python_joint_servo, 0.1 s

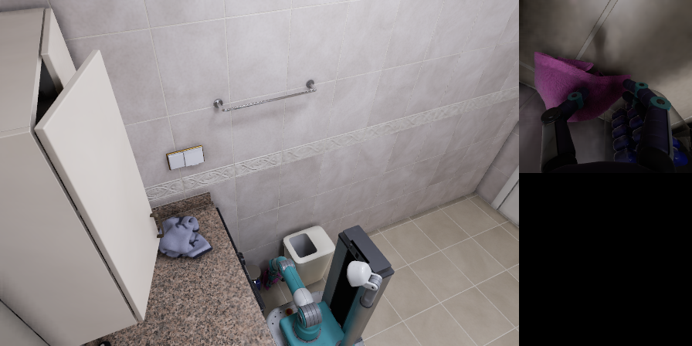R joints 94 90 59 1 31 -152, 39 -471 53, 6 -7 -100, 75 66 0, 44, tips 0 -30 122, 10 29 123, -10 29 124. Torso joints 12. Camera 585 581 2155, -29 -67 -68, -92 39 0
arm.servo_j([1.649, 1.579, 1.037, 0.020, 0.533, -2.646])
arm.gripper.move(0.044)
arm.move_thumb(0.000, -0.030, 0.122)
arm.move_index(0.010, 0.029, 0.123)
arm.move_middle(-0.010, 0.029, 0.124)
torso.move(0.012)

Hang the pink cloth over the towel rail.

arm.servo_j([1.639, 1.655, 0.931, 0.002, 0.568, -2.645])
arm.gripper.move(0.047)
arm.move_thumb(0.000, -0.031, 0.123)
arm.move_index(0.010, 0.030, 0.124)
arm.move_middle(-0.010, 0.030, 0.124)
